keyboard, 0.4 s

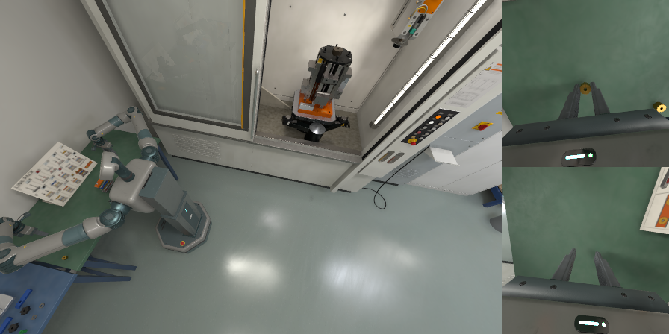R -1158 1382 940, 0 100 0, -98 0 20, 46. L -1393 1409 266, -1 100 0, 98 1 -19, 26. Base. Camera 1460, 5 85 52, 100 -5 0

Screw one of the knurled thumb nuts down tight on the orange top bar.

L> d39 r23 w81 x12
